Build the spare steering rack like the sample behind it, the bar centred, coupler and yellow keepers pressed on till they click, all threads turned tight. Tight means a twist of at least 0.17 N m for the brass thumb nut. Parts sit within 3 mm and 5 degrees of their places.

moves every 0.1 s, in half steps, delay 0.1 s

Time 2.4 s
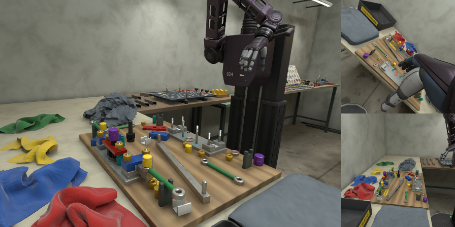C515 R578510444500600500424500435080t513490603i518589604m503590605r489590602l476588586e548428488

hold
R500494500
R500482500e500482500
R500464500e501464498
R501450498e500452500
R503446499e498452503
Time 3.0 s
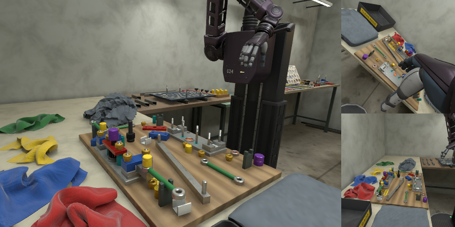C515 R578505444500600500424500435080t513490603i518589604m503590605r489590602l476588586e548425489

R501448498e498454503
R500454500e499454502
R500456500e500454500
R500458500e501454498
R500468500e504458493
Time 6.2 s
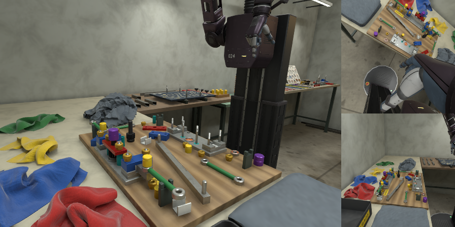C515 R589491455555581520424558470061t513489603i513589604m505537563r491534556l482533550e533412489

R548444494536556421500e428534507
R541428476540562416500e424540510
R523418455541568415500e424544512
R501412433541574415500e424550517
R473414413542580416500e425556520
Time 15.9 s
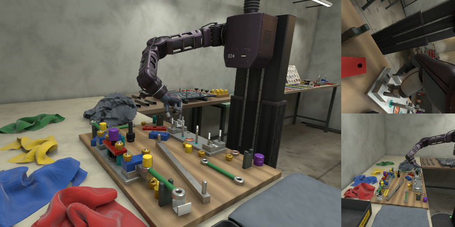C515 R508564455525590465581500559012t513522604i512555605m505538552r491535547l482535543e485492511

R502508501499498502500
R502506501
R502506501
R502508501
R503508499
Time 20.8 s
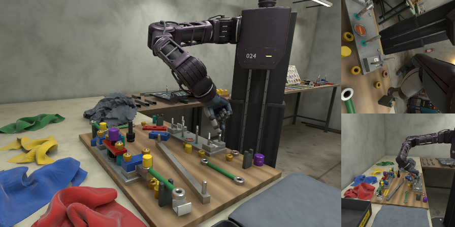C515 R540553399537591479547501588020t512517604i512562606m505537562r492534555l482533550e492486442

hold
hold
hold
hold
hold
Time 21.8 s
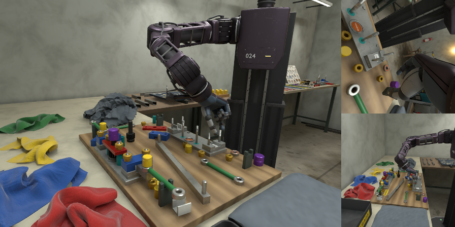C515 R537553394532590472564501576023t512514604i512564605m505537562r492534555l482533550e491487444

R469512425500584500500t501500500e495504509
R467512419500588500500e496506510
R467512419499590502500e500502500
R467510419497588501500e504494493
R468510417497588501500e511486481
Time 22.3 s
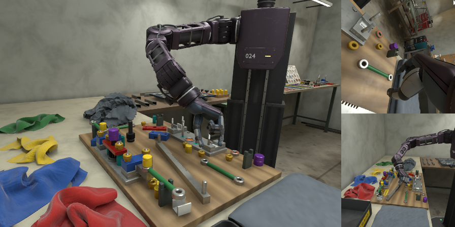C515 R528556374506591459599501515024t513514604i512565605m505537562r492534555l482533550e491488445

R470510416498588499500e523474462
R472512415500590500500
R470512416500590500500
R469510420499584502500
R473508437496566502500
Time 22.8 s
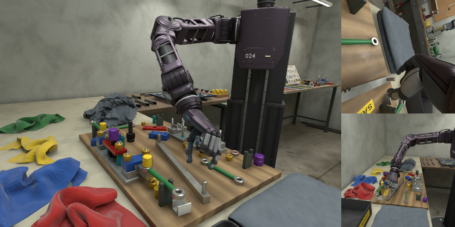C515 R519560354476591467582500443024t513514604i512565605m505537562r492534555l482533550e499481434

R484502462496536502500
R494500487
hold
hold
hold
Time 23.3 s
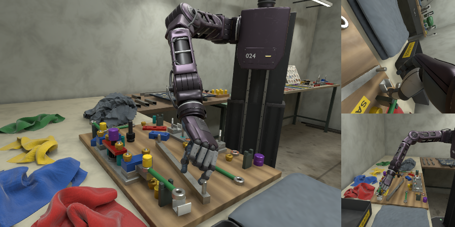C515 R514561346467591474562500421024t513514604i512565605m505537562r492534555l482533550e510476424

hold
hold
hold
hold
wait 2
Re495504504
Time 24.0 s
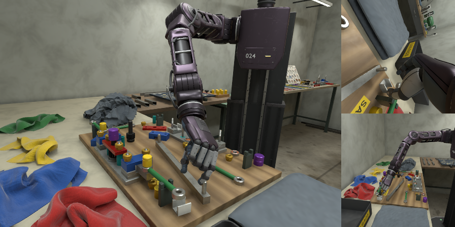C515 R514561346467591474562500422024t513514604i512565605m505537562r492534555l482533550e510476423

Re495506504
Re495506504
Re495504504
Re495504504
Re495504504
Re495504504
Re495504504
Re495504504
Re495504504
Re495504504
Re495504504
Re453560542
Re432672596
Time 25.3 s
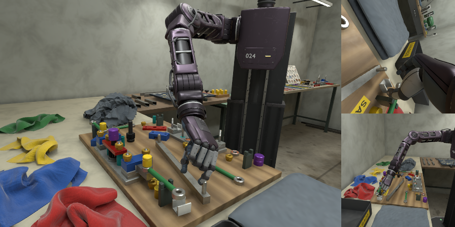C515 R514561346467591474562500422024t513514604i512565605m505537562r492534555l482533550e510476424

Re465746619
hold
hold
hold
hold
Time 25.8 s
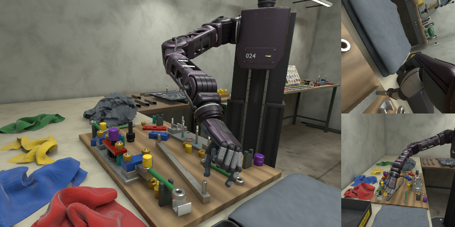C515 R524561344473592472568498427024t513514604i512565605m505537562r492534555l482533550e505503435

R478502494498514503500
R499506476499520502500
R497512470499526502500
R495514474499526502500
R494524482499520502500
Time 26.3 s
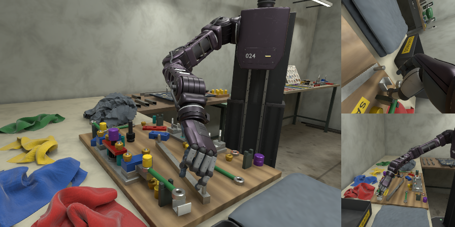C515 R513563343464591478553500415024t513514604i512565605m505537562r492534555l482533550e508509436

R497534489499512502500
R500526496
hold
hold
hold
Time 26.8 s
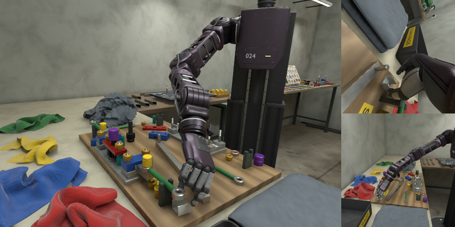C515 R512569340462590481544500410024t513514604i512565605m505537562r492534555l482533550e514511433

R503514499500502500500
R503528499
R503526499
hold
hold
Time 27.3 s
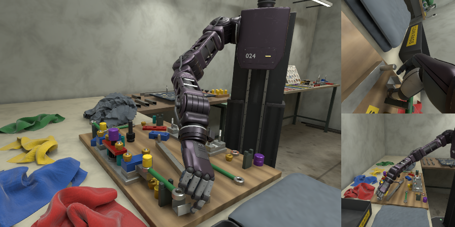C515 R512573340462591482544500410024t513514604i512565605m505537562r492534555l482533550e517512432

hold
hold
hold
R501500503
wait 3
Rt500505500i500494500
hold
Ri500494500
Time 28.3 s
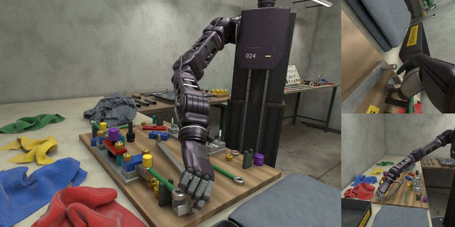C515 R512573340461590481544500410023t513515604i512563606m505537562r492534556l482533550e517512432

Rt500504500i500494500
Ri501494500
Rt500503500i501494500
Rt500501500i500496499
Rt501508498i501492497m500500499r500500499l500500499
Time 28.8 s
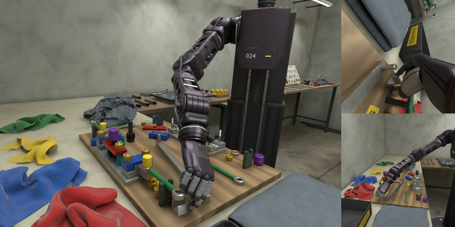C515 R512573340461590481544500410014t513519604i513556606m505537562r492534556l482533550e517512432

Rt501514497i502487496m500500497r500500497l500500498
Rt501516496i502486496
R507498500i502486496m500500497l500500498
R520498498t501515496i502485495m500500497r500500498l501500498
R528488496t501513497i502487496r500500498
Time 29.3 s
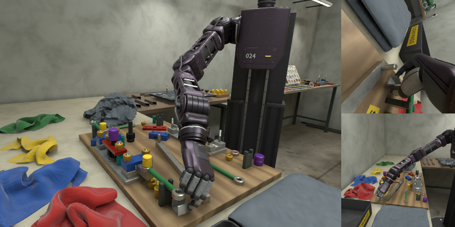C515 R512573340461590482544500410012t513521604i513554605m505537559r492534553l482533548e517512432

R528470496t501508499i501492498m500500497r500500498l500500498
R521446504498496499500t501507498i501493498r500500498l500500498
R515420518500488500500m500500498r500500498
R515418549500470500500r500501498l500501499
R523436589500444500500t500510498i501491497m500501498l500501499e404476577
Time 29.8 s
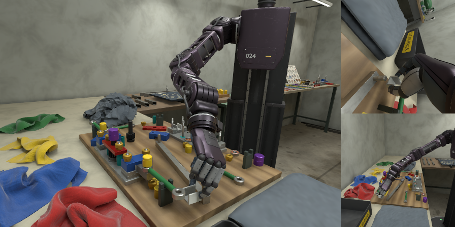C515 R517562341463590479548500412013t513520604i513554605m506537555r492534550l482534545e508510436

R531462622500422500500t500511498i501489497l500501499
R533476633501414498500t501513497i502488496r500501499l500501499
R535478634501412498500t501514497i502487496m500500499
R535480634503412499500t501516496i502485495r500501499l500500499
R533478633503412499500r500501499
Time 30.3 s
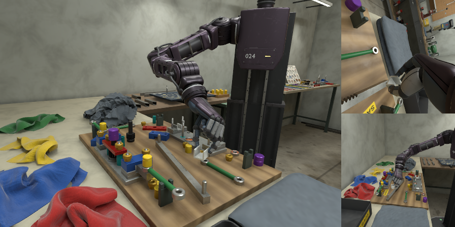C515 R524553367479590462588500453013t513520604i513554605m506538553r492535548l482535544e491505455

R533478630501412498500
R534478629501412498500
R535478627501412498500
R534492621501416498500
R529512607501426498500e494496525
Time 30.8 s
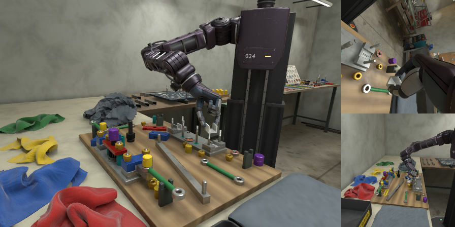C515 R532548399509590458597501524012t513521604i513554605m506538553r492536547l482535543e484502470

R521540576503446499500e501506514
R513564541503470499500
R506574513t501513497i502488497
R503566502t501508498i501492498
R502544501t501507499i501493499
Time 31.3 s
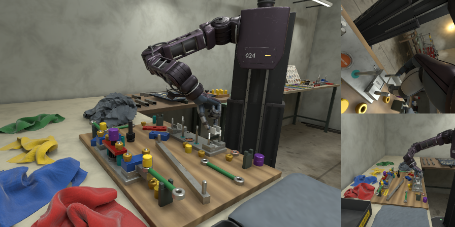C515 R537560415525591466581500559012t513521604i513554605m506538553r492536547l482535543e485506473

R502522501i501493498m500500501l500500501
Rr500500501
Rm500500502
hold
hold
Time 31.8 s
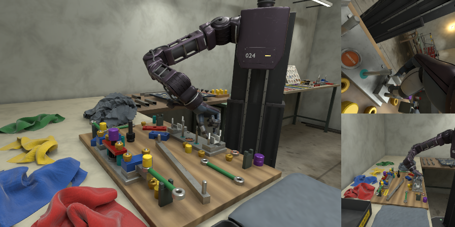C515 R537564415525591466581500559013t513520605i513555605m506537554r492536548l481535544e486507473

hold
R503500499497498501500
R504502498496498502500
R504506498
R503506499
R502508501
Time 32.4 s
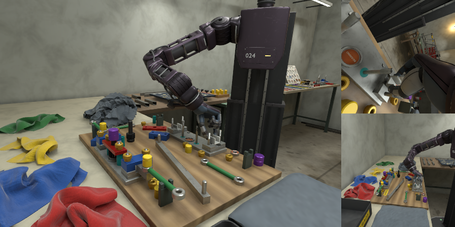C515 R537565415525590465580502560013t513520605i513555605m506538555r492536548l481535544e486507473

R502508501
R503508499
R503508499i501492498
R501508498t501509498i502490498m500500499
R500510500t501510498i502488497r500500499
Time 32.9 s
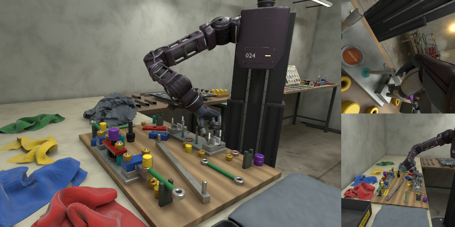C515 R537567415525590464580502560013t513521604i512555605m506538555r492536548l481535544e487508473

Rt502511497i502486496l501500499
Rt502512497i502484495m500500499
Rt503513496i502482494
hold
Rt504513497i503483495
R501496498r499500499
R501484498
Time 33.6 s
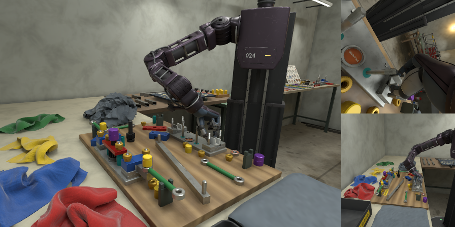C515 R537567415525590464580502560012t511522604i512556606m506538553r492536548l482535543e487509473

R501478498
Rt501510498i501489497
Rt500507498i501494498
Rm500500501r500500501l500500501
Ri501494498
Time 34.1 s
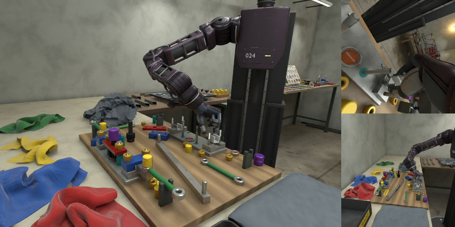C515 R537564415524590465580502560013t514520604i513554606m506538553r491536547l482535543e486507473

Rt500507499
hold
R502500501501498498500
R500502500504498493500
R501502498506498490500
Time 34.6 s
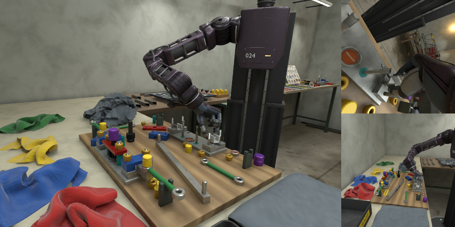C515 R537564415525590465580501560013t514520604i513555605m506537554r491536548l482535544e486507473

R501502498507498488500
R501502498506498487500e502502489
R503502499506498487500
R503502499505498491500
R503502499503498495500
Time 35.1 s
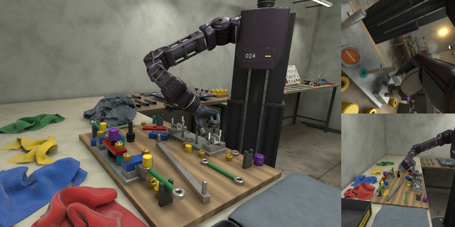C515 R537565415535589470578490561013t514520604i513555605m506537554r491536548l482535544e487508471

hold
hold
hold
R503500502498500503500
R502502504496500507500t499507499m500500501r500500501
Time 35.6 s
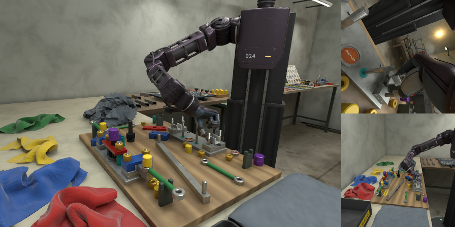C515 R537565415537588471578487562013t514520604i513555605m506537554r491536548l482535544e488509470

R502504504
R501504503
R502502501499498502500
R501500498
R502500497
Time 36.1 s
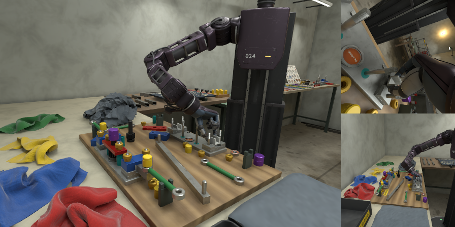C515 R537566415534589470578491562013t513520605i513555605m506537555r491536549l482535544e487509471

R504500498500502500500
hold
R503500502
R503502502
R503502502500498500500
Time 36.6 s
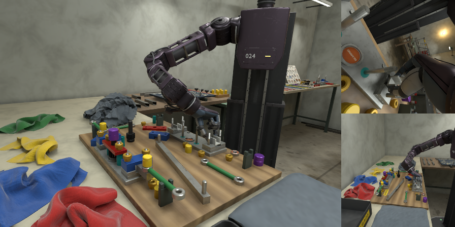C515 R538566415534589470578491562013t513520605i513555605m506537555r491536549l482535544e487509471

hold
R502500501
R500500500
R499500502500502500500
R500500500
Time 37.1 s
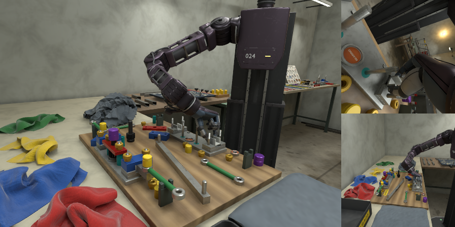C515 R537567415535589470577491563013t513520605i513555605m506537555r491536549l482535544e487509471

hold
hold
R503500499
R503502499500498500500
hold
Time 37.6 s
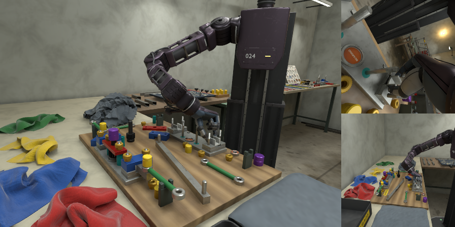C515 R537567415534589470578491562013t513520605i513555605m506537555r491536549l482535544e487509471

R503504499
R503506499e499496497
R502508501
R502508501t501509498i501492499
Rt502510498i501490498m500500499r500500499
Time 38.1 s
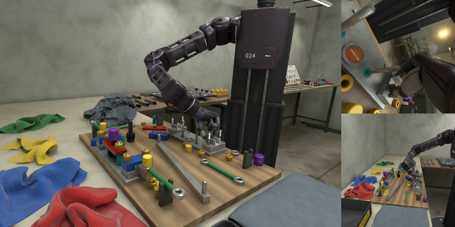C515 R537567415535589469578491563013t512521605i513555605m506537555r491536549l482535544e487509470

R504508500t503511497i502488497
Rt503512497i502485496m500500498r500500498l500500499
Rt504514496i503484495
Rt504515496
R503498499
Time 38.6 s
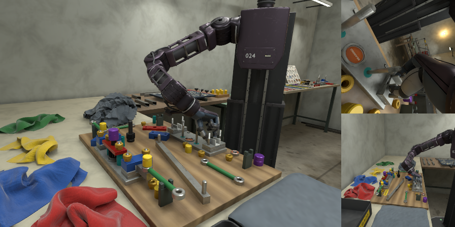C515 R537568415534589469578492562012t511522604i513555606m506537553r491536547l481535543e487509471

R503484499
R503478499r500501500
Rt502510498i501489497
R503494502t500506499i500493498
Rm500500501r500500501l501500501
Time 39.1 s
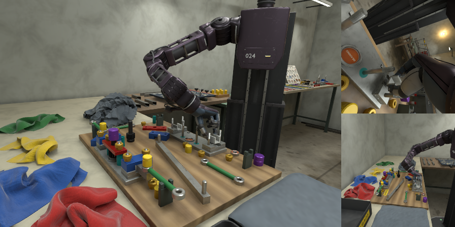C515 R537565415535589470578491563012t514521604i513555606m506537553r491536547l481535543e487508471

Rr500499501
Rm500500502
R503502499503500502500
R502504497504498505500e499492486
R501506498e497488486
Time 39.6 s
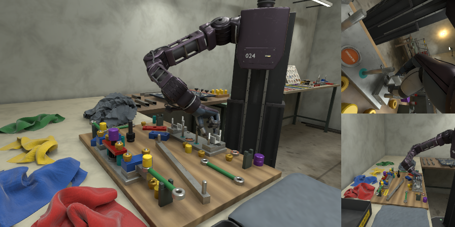C515 R538565415534589471577491563013t514520604i513555606m506537554r491536548l482535544e487508470

R500506500e497490493
Re499496497
R500502500500498500500
R502500497500500500500
hold
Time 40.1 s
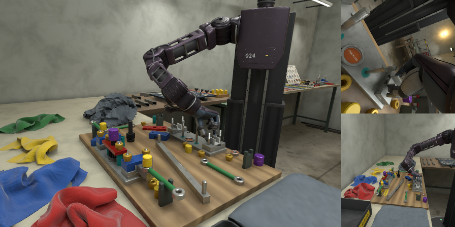C515 R537566415534590472577491563013t514520604i512555606m506537555r491536548l482535544e487506468

R506500499
R504500500500502500500
R506500501500500500500
R503500502
R502502504
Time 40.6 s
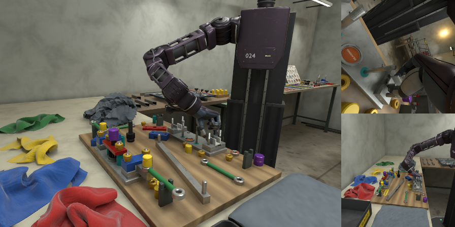C515 R538566415533590472577491563013t514520604i512555606m506537555r491536548l482535544e487506468

hold
R499502502
hold
R498500499
R501500498
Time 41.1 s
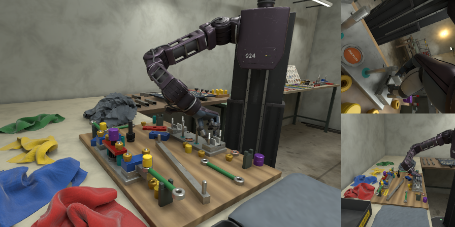C515 R537567415533590472577491563013t513520604i513555605m506537555r491536548l482535544e487507468

hold
hold
R503500499
R504502500
R503504499
